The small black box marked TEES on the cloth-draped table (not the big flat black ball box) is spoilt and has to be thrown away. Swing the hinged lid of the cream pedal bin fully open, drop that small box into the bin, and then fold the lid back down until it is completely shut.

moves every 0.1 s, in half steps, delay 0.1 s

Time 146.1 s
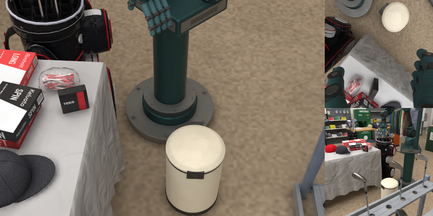C548 R487720545500600500566500425126t500424645i535574647m512574647r488574647l465574647

hold
R516512503498504499500t500503500i500496500m500496500r500496500l500496500
R540532504498508499500t500507500i500493500m500493500r500493500l500493500
R564554509496512498500t500510500i500490500m500490500r500490500l500490500
R575570509495514498500t500510499i500490499m500490499r500490499l500490499
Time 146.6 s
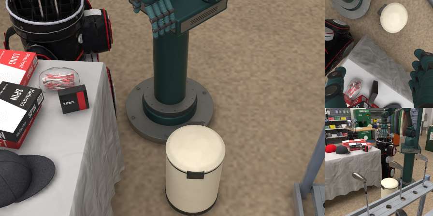C548 R494726546500600499562499422118t500430645i535566647m512566647r488566647l465566647

R578578512493514495500t500509499i500490499m500490499r500490499l500490499
R577586514493514495500t500508500i500496500m500496500r500496500l500496500
R572590516492512494500t500507499i500496500m500496500r500496500l500496500
R564594518492512494500t500499500
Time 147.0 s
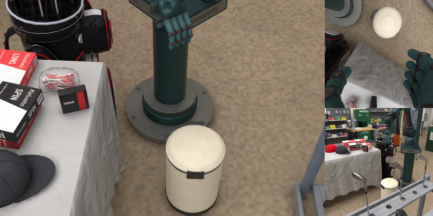C548 R508741548502600495555494417101t500439645i535558647m512558647r488558647l465558647

R562598519492512494500t500508502i500493501m500493501r500493501l500493501
R557598519492510494500t500499499i500498500m500498500r500498500l500498500
R552602521491508496500t500503499
R546602520489508495500t500505500i500499500m500499500r500499500l500499500
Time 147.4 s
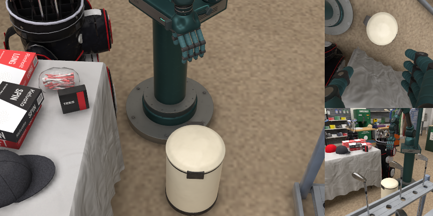C548 R521764552505599488548487413094t500441645i535554647m512554647r488554647l465554647

R543604521490508493500t500515500i500495500m500495500r500495500l500495500
R540608522490506493500t500501500i500501500m500501500r500501500l500501500
R536608522492506494500t500498499
R532610523491506496500
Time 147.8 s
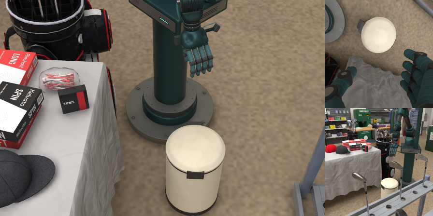C548 R529783556508598482543480412086t500448645i535552647m512552647r488552647l465552647

R527610523489504495500
R526612525489504495500
R523612523490504493500
R523614523489504495500
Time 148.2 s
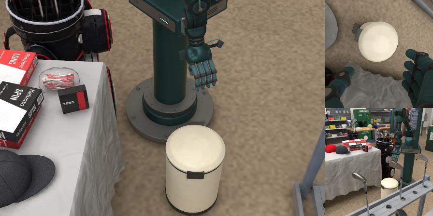C548 R536809561511596474539472412093t500443644i535555647m512555647r488555647l465555647

R518612523489502495500
R516612523489502495500
R512614523489502495500
R511614525489502495500
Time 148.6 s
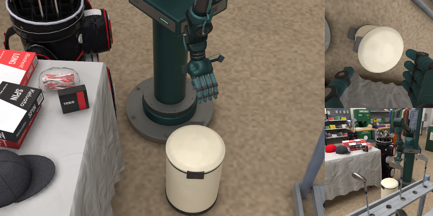C548 R539832565513593467536464414093t500443644i535555647m512555647r488555647l465555647

R511616525489500495500
R508614526489500495500
R507612525489500495500
R505608524489500495500
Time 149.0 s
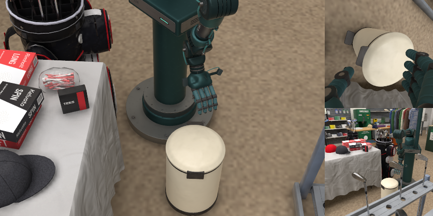C548 R541856570516590460534457416093t500443644i535555647m512555647r488555647l465555647

R502594521491500496500
R501578518493500497500
R501548512495500498500
R500522504
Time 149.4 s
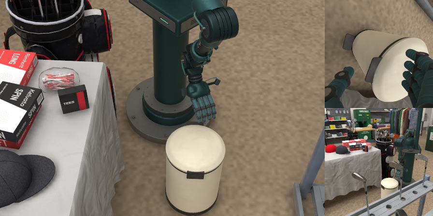C548 R541872574518588455533452419093t500443644i535555647m512555647r488555647l465555647

R500504500
hold
hold
R496512485495502498500
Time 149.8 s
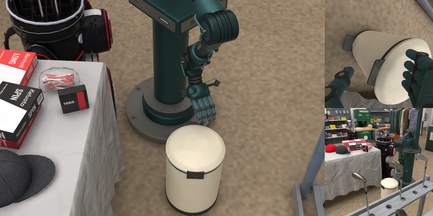C548 R541872574518587455533451419093t500443644i535555647m512555647r488555647l465555647

R491526470487506494500
R489530456484508493500
R491522450483508495500
R492512453486506496500
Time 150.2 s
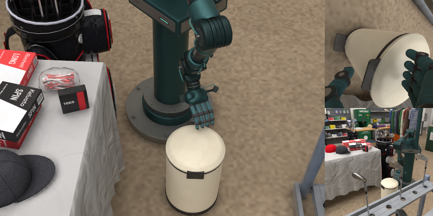C548 R540877566519582446527442423093t500443644i535555647m512555647r488555647l465555647

R496500463491504496500
R495484476495504498500
R498470490501504498500
R499454493507506499500
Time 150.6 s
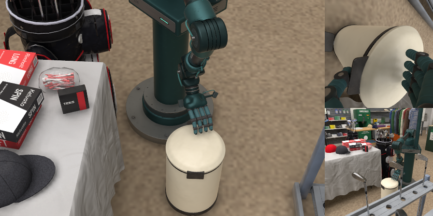C548 R539875561519579442524439424095t500441644i535555647m512555647r488555647l465555647

R496442489512510497500
R495426482517514497500t500502501
R493416477521518498500
R493406466522518499500t500503501
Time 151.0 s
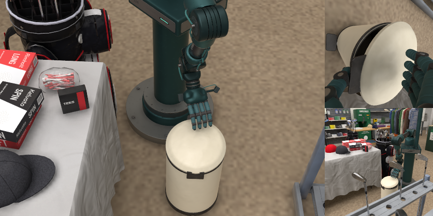C548 R538863558516584448516446418095t500441644i535555647m512555647r488555647l465555647

R492404459522520499500
R491404450522518499500
R493406442522516501500t500503501
R492410433521514503500
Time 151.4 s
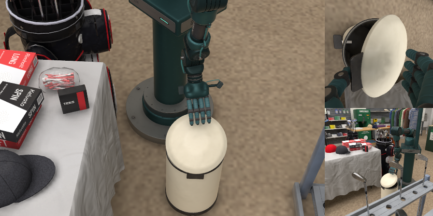C548 R536844550511591459504459409094t500442645i535555647m512555647r488555647l465555647

R493416427520512504500
R494424421518508504500t500502500
R494428414516506503500
R496438411516506503500
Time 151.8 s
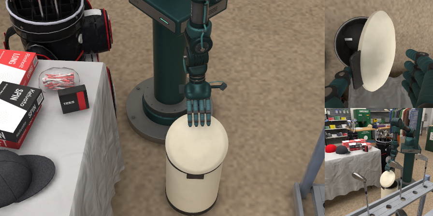C548 R534827533507596472498472404093t500443645i535555647m512555647r488555647l465555647

R498444405515504505500
R497454403514502504500
R497460398512500503500t500501499
R496472404512500503500
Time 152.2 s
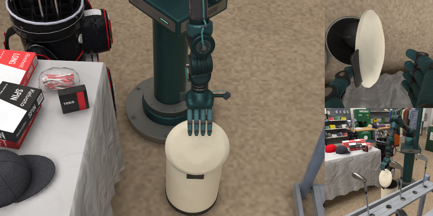C548 R534818516504598480496480402093t500444645i535555647m512555647r488555647l465555647

R497480407510500502500t500500499
R498488420508502501500
R499494434505502502500
R498498449504500502500t500499500
